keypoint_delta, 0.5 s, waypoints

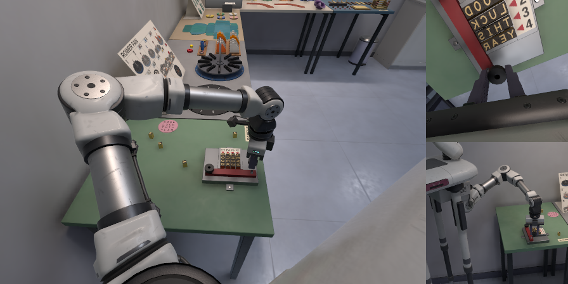R 130 503 400, 0 100 -1, 27 1 96, 29. Base. Camera 574, 0 72 69, 100 0 0

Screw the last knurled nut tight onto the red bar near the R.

R513504480508500503491500497 B500500500
